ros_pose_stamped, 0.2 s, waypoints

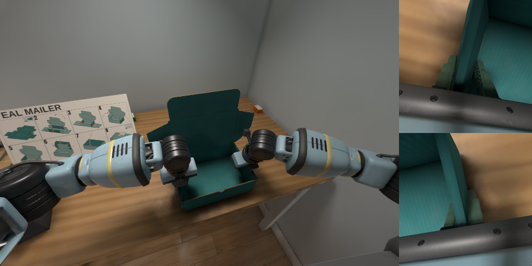R 524 -225 823, 33 5 -94, 16 -99 1, 9. L 477 20 833, 16 2 -99, 16 -99 1, 32. Base. Head -8 42. Camera 191 -11 1328, 74 -10 -67, -14 -99 0
right_pose: {position: {x: 0.5241, y: -0.2253, z: 0.8233}, orientation: {x: -0.982, y: -0.078, z: -0.170, w: 0.010}}
right_gripper: {position: 0.0091}
left_pose: {position: {x: 0.4765, y: 0.0204, z: 0.8328}, orientation: {x: -0.994, y: -0.079, z: -0.080, w: 0.002}}
left_gripper: {position: 0.0319}
base: {forward: 0.0000, left: 0.0000, turn_left: 0.000}
head: {pan: -0.138, tilt: 0.733}

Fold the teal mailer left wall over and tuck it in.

right_pose: {position: {x: 0.5197, y: -0.2268, z: 0.8063}, orientation: {x: -0.982, y: -0.075, z: -0.175, w: 0.008}}
right_gripper: {position: 0.0068}
left_pose: {position: {x: 0.4843, y: 0.0252, z: 0.8285}, orientation: {x: -0.985, y: -0.077, z: -0.151, w: 0.011}}
left_gripper: {position: 0.0000}
base: {forward: -0.0002, left: 0.0000, turn_left: 0.000}
head: {pan: -0.140, tilt: 0.733}
